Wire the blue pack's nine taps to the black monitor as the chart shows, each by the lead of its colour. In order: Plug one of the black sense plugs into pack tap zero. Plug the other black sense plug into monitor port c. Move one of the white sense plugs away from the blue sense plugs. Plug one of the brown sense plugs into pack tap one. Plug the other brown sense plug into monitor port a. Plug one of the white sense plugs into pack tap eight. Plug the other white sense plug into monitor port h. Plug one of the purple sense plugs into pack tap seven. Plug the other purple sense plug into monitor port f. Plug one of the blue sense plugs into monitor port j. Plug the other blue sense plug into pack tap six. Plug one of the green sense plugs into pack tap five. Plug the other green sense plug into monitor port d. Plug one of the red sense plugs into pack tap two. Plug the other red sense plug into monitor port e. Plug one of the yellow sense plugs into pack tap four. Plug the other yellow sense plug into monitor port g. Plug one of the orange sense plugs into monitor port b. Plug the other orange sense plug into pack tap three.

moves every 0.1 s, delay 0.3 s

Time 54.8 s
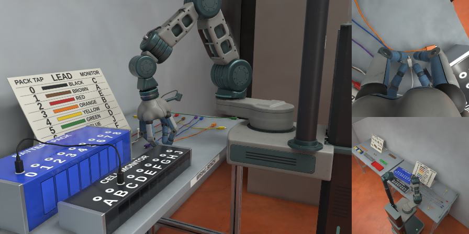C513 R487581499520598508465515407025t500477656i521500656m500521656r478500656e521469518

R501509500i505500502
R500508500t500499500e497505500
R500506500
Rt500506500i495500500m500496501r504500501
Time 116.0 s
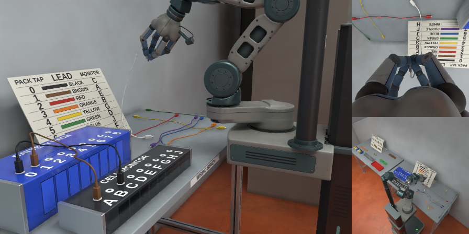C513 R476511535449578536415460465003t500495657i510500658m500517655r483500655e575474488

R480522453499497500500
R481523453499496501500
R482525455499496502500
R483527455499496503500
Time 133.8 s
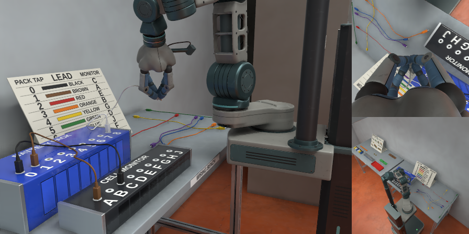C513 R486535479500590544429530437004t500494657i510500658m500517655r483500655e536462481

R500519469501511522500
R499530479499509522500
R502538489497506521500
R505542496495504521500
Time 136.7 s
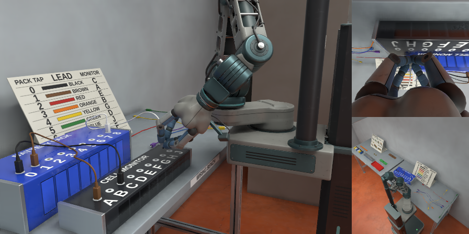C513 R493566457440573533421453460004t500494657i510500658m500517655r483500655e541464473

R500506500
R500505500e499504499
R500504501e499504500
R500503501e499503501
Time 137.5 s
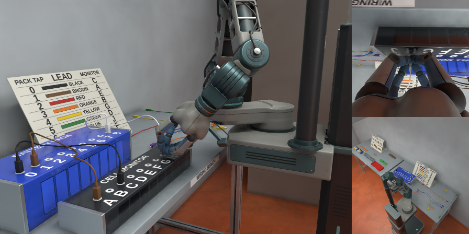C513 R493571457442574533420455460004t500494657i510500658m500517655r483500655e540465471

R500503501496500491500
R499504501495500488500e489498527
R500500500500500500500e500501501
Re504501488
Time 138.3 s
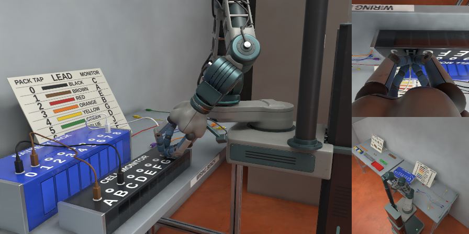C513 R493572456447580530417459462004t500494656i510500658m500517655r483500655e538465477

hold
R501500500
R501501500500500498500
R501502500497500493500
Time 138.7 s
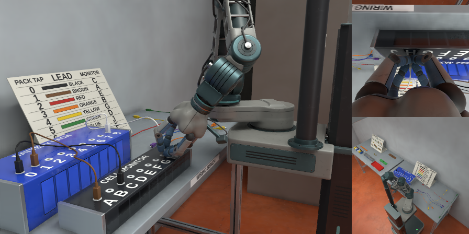C513 R493572457447580530417459462004t500494656i510500658m500517655r483500655e538465477

R500504501495500489500e491500524
R499506501494500488500e491500525
R500500500500500500500e500501500
Re503500490
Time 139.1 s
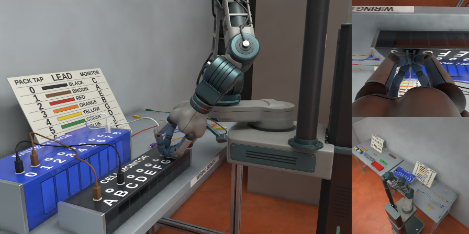C513 R493572456451582529415462463005t500494657i510500658m500518655r483500655e537464479

Rt500520486
hold
R500500500500500499500
hold
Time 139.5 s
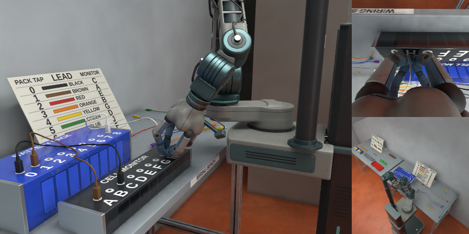C513 R493572456454584527414464464005t500494656i510500657m500518655r483500655e536465482

hold
R501501500499500497500
R500502500497500493500
R500504501495500491500
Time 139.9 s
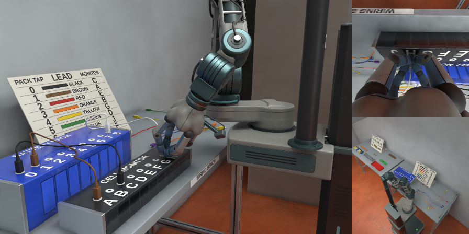C513 R493572456454585527414465464004t500494656i510500657m500518655r483500655e536465482

R501504501495500490500
R501505500496499490500
hold
hold
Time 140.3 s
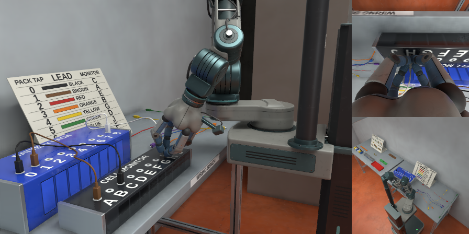C513 R493572457461589524411470466004t500494656i510500657m500518655r483500655e535464486

hold
hold
hold
hold
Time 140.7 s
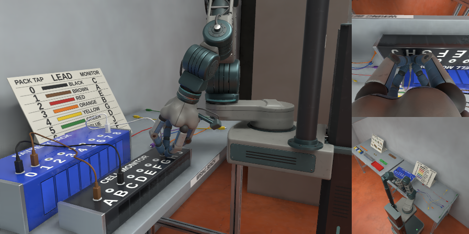C513 R493572456467592520409475466004t500494656i510500657m500518655r484500655e533463490

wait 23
R500500500500500500500r527500483
R500502500500500499500t500512491i477500484m500479488r520500488
R501505501t500497498i496500494m500493497r507500497
Rt500487501i510500500m500503502r496500502
Rt500486502i511500501m500504503r495500503
Rr495500502
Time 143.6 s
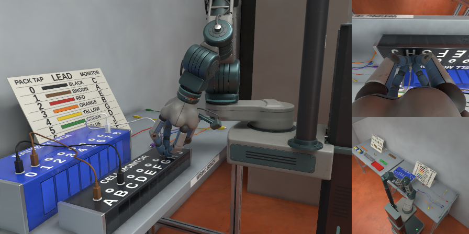C513 R493572456467592521409475466005t500494656i510500657m500518655r483500655e534463490

Rt500490503i511500503m500502501r496500502
Rt500490504i512500504r498500501
Rt500489504i513500504r501500500
R501501500t500488505i514500505m500499500
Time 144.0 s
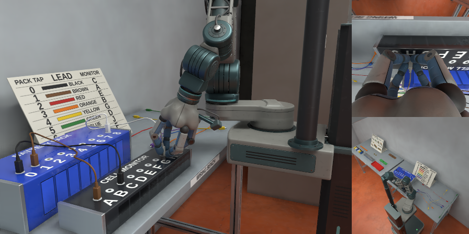C513 R493572456468592520409476466017t500486655i513500654m500522658r479500657e533463490

R502499500t500485504i517500505m500501499r499500499
R506495497t500485504i517500505
R511491494t500486503i515500504
R516485491i511500503r499500500
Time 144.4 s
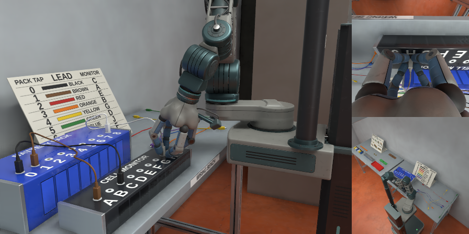C513 R493572456468593520409476466020t500483655i517500655m500522658r478500658e533463490

R518479491499501499500t500497499i506500500m500508500r492500500
R513470497496504497500t500493498i507500498m500515500r485500500
R506462506493506495500t500495498i505500498
R498455515488510493500i503500498
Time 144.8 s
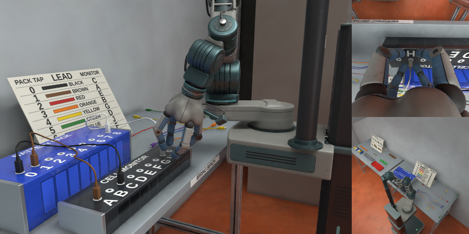C513 R497568454468593520409476466037t500467659i533500660m500523657r477500657e535462492

R492452521485513492500
R488453527483515492500
R487458530483516492500
R486466533485516494500
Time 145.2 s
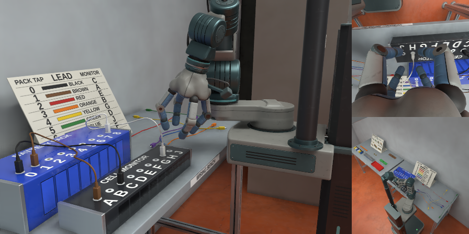C513 R501552455476596512405479477056t500462657i539500658m500537657r463500657e537461508

R486475536487514496500
R486485538488514497500
R486492540489513497500
R485498543489513497500
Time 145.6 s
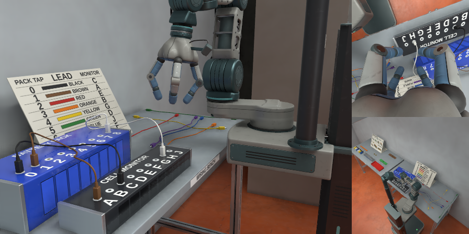C513 R496535467486599492401486503057t500462657i539500657m500538657r462500657e548463529

R485503545488514496500
R485509547486515495500
R485515547484516494500
R486525544482517492500
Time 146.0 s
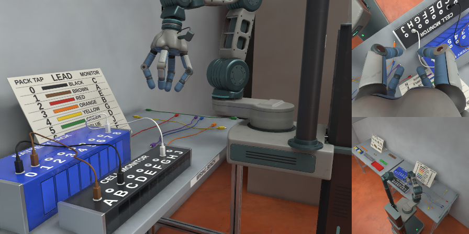C513 R490530484487597479403492524057t500462657i539500657m500538657r462500657e559463534

R487534539481517491500
R489543532480517491500
R492548527480516491500
R495551522480516491500
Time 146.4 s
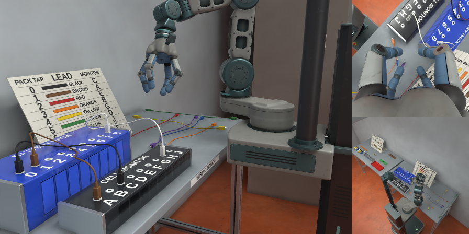C513 R484536503488591460412509546057t500462657i539500657m500538657r462500657e557461537

R496552518482515491500
R497548513485513493500
R498542510489510495500
R499532506493507497500
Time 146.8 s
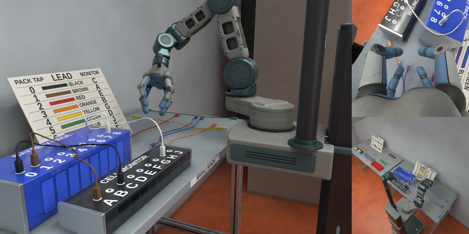C513 R480556515487577437428537559057t500462657i539500657m500538657r462500657e540465549

R499524503497504498500
R500515501499502499500
R500509501
hold
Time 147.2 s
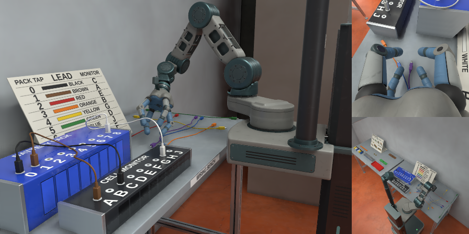C513 R479573519483565426441554561057t500462657i539500657m500538657r462500657e526476562

hold
hold
hold
R501502500t500511500i489500500m500489500r511500500
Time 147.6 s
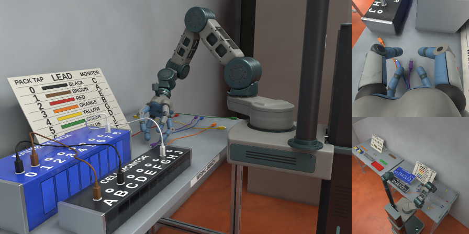C513 R478578519482564425443555561057t500462657i539500657m500538657r462500657e523479565

R501503500500501500500
R500503499t500511500i489500500m500489500r512500500
R500502499500501500500t500503499i496500499m500496499r505500499
R500503499500501500500t500510496i485500494m500485494r515500494
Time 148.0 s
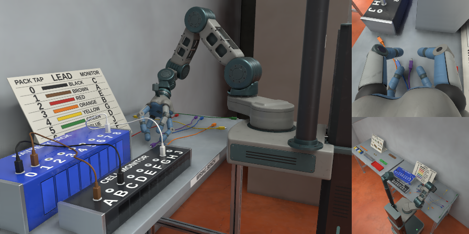C513 R479578519482564426443555561048t500467657i535500657m500534657r466500657e523479564

R501503500500501500500t500503499i496500499m500496499r504500499
R501503500500501500500t500508497i487500495m500488495r513500495
R500503499500501500500t500497502i504500503m500505503r495500503
R500506499t500501500i497500499m500497499r503500499
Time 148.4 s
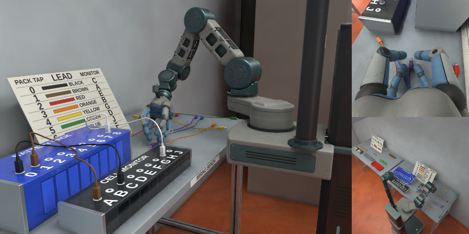C513 R479580519481564426444555562026t500477655i523500655m500522655r478500655e523479565

R500509500t500494503i507500504m500507504r493500504
R500510500t500497501r495500502
R500510500t500502501i500500502m500500502r500500502
R501508500t500504501i497500501r503500501
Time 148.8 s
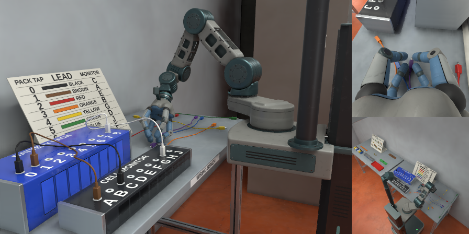C513 R479582519480564426445555563023t500478656i520500655m500520655r480500655e522480565

R501506500m500498501
Rt500504500i496500500m500504501r497500501
Rt500505500i495500500r496500501
Rt500506500i495500500
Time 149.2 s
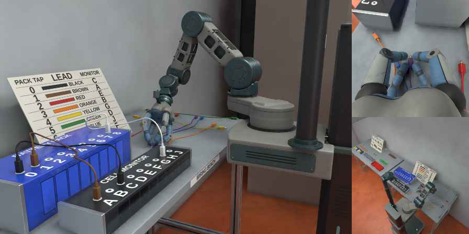C513 R479584519480564426444555562022t500479657i521500657m500519656r481500657e520483566

R500504500t500505500i495500500m500504502
Rt500505500i495500500
Rt500506500i495500500
Rt500505500i495500500
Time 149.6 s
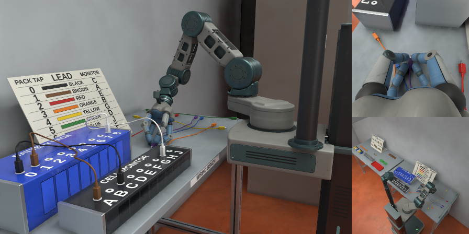C513 R479585519480564426444554563016t500484658i516500657m500520655r481500656e520483566

R500503500t500506500i495500500
Rt500507500i494500500
Rt500507499i493500499
Rt500508498i492500498
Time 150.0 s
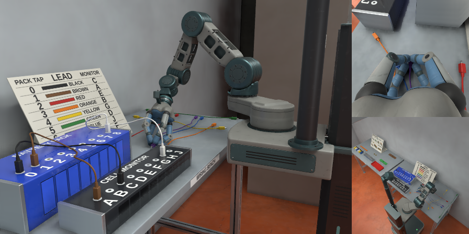C513 R479585519480564426444554563011t500489658i512500658m500519656r481500656e520483566

Rt500506497r497500501
Rt500511494i486500492m500495498r506500498
Rt500519489i474500484m500483492r518500492
R500500500t500526483i464500474m500473484r528500483
R500497500t500527481i462500471m500471482r530500481
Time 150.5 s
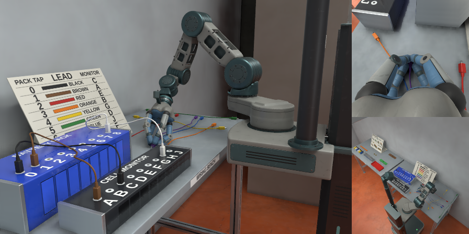C513 R479585519480564426444555563009t500491660i511500660m500519656r481500656e520483566

R500491499
R500486500t500526482
R500484500
R499485500
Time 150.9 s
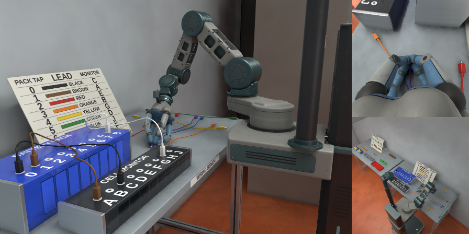C513 R479584519480564426445555563004t500494659i510500659m500517655r483500656e520482566

R499491500
R500497500
hold
hold
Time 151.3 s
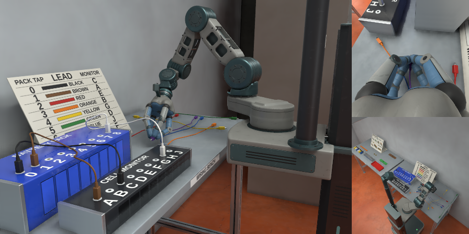C513 R479578519480565426445555563004t500494658i510500659m500517655r483500656e524478564

R501495502
R502488506501500500500
R505478512503500501500
R507468518505499502500e534481492
R509459523509499502500e542478487
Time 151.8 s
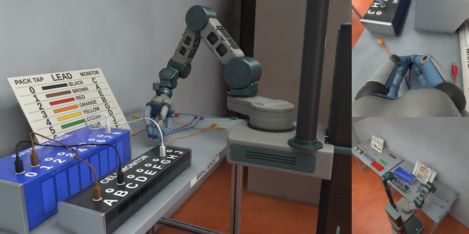C513 R479577519480564426444555563004t500494658i510500659m500517655r483500656e525477564

R510454526512498503500
R510453527516497504500
R509452528518497505500
R510451527520497506500
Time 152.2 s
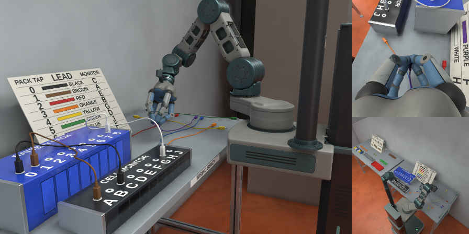C513 R482564527479570432443548567004t500494658i510500659m500517655r483500656e538469560

R511452527521497506500
R511452528521497506500
R511453528521497506500
R512453528521497506500
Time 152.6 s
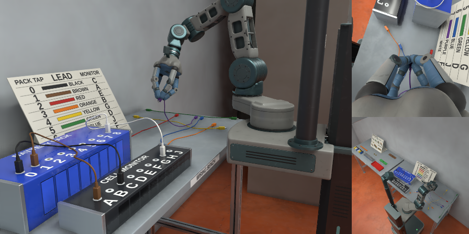C513 R486544539475584451438525574004t500494658i510500659m500517655r483500656e558462548

R511453528521498505500
R510452528520498505500
R510452527519497505500
R511452527519497505500
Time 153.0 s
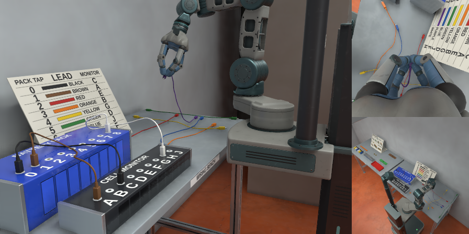C513 R491523552468592478434495575004t500494658i510500659m500517655r483500656e572461539

R510452527518497505500
R510451525516497504500
R509450523515496504500
R507451517514494505500
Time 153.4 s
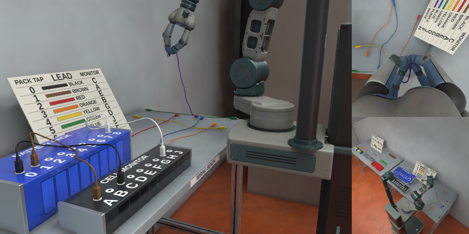C513 R496503564461592503433469568004t500494658i510500659m500517655r483500656e578462534

R503455507513491506500
R495465491509487506500
R486479477506485505500
R479497468503484503500
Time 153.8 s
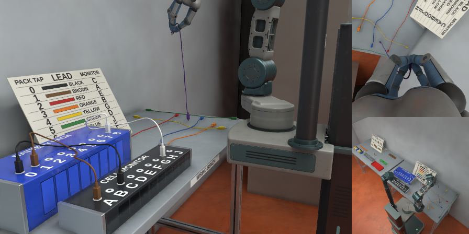C513 R500482574454586521432451554004t500494658i510500659m500517655r483500656e581461541

R474513465501484502500e485503483
R475525465500486500500e487507467
R478531465501489498500e488510459
R479535467502490497500e487512456
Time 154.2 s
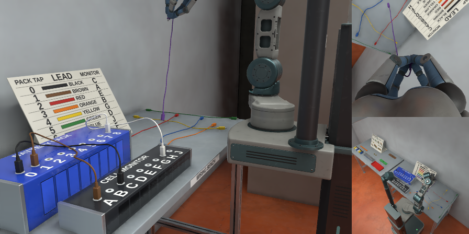C513 R495472566444581519427442535004t500494658i510500659m500517655r483500656e582461543

R479538468502491497500e485512453
R479538466503491496500
R479537463504492496500
R480536462505493496500
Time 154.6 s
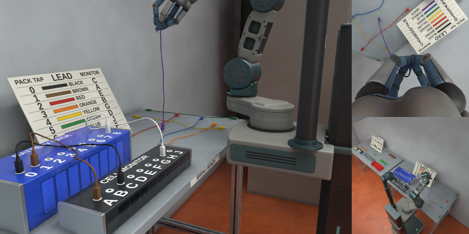C513 R485485551443582510421442520004t500494658i510500659m500517655r483500656e577465527

R480535461506493497500
R481533459507493497500
R481531457508494498500
R482528455509494498500
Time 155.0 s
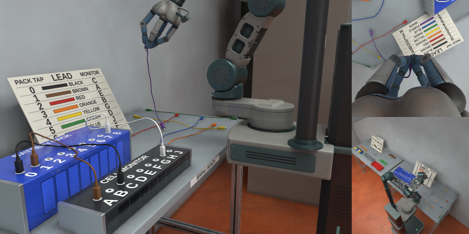C513 R476501536446584507416446506004t500494658i510500659m500517655r483500656e570470505

R482526454509494499500
R482524454509495500500
R482523453510495500500
R481521451510494501500
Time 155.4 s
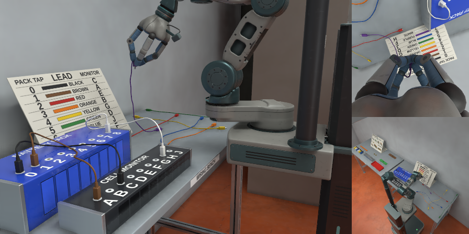C513 R467515517448585510414449492004t500494658i510500659m500517655r483500656e568470487

R481521450510494501500t500525483
R481522451510494502500
R482524451510493502500
R484527454509494502500
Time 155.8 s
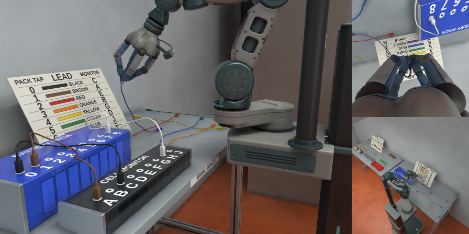C513 R459525497447583516416451478004t500494658i510500659m500517655r483500656e565465482

R486530459508495502500
R490531467506496502500
R493530475504497501500
R495526484503498501500
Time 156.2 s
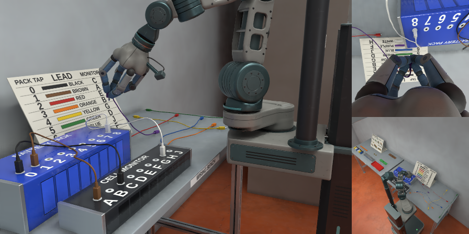C513 R452535477444580523419454463004t500494658i510500659m500517655r483500656e554461476

R497521490
R499515494
R500509496500500500500
R500504498
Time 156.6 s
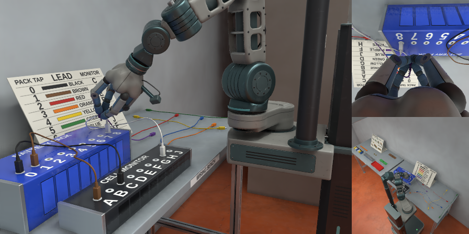C513 R449548466442577526422456456004t500494658i510500659m500517655r483500656e544461468

hold
hold
R500501501
R500503500500500499500
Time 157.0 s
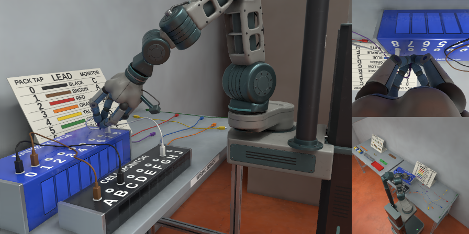C513 R448553464441577526422456456004t500494658i510500659m500517655r483500656e541462466

R500505500500500498500
R500505500499500498500
R500505501499500498500
R500505501
R500506500
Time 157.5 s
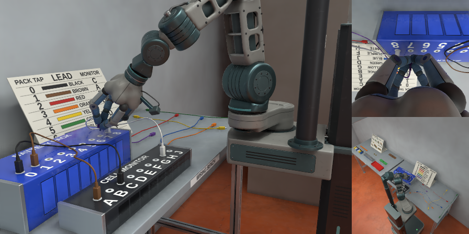C513 R448554464443578526422457456004t500494658i510500659m500517655r483500656e540462465

R500505500
R500504500
R500504500
R500503500
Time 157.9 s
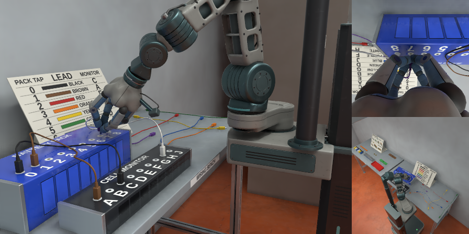C513 R448556464444579525421458456004t500494658i510500659m500517655r483500656e538462465

R501503500500500499500r528500481
R501504500499500498500
R500504500498500495500
R499504501497500492500
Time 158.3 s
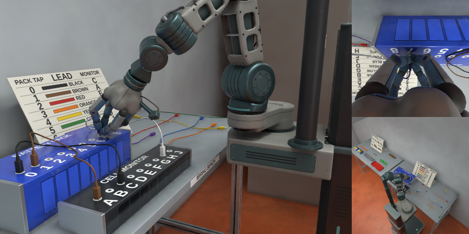C513 R448558464444579526421458456004t500494658i510500659m500517655r483500656e537463465

R499505500495500489500
R500506500495500487500
R500507501495499486500
R500508501495499487500
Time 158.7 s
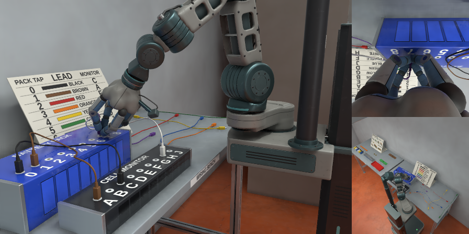C513 R448558464448582524418461457004t500494658i510500659m500517655r483500655e536463466

R501508500497499491500
R500500500500500501500
Rr528500482
hold
